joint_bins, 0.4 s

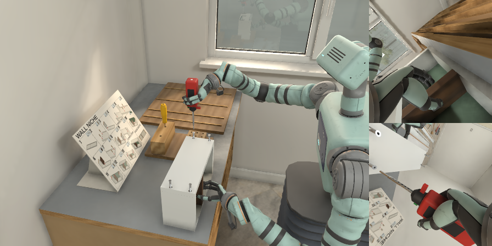R joints 64 47 -24 106 82 -62 -49, 603 -93 367, 92 14 -36, -15 99 -1, 15, tips 15 18 106, 18 50 100, 4 41 91. L joints 5 14 -17 116 52 -37 -103, 495 96 84, 98 -2 -18, 3 100 0, 39, tips 12 -14 105, 20 -65 105, 5 -66 105. Torso joints 242. Base. Camera 331 929 912, 22 -82 -52, -97 -25 -2

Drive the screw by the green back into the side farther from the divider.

128 128 128 128 128 128 128 1 128 128 128 128 128 128 128 128 128 140 130 129 114 133 133 125 124 128 128 128 128 128 128 128 128 128 128 128 128 128
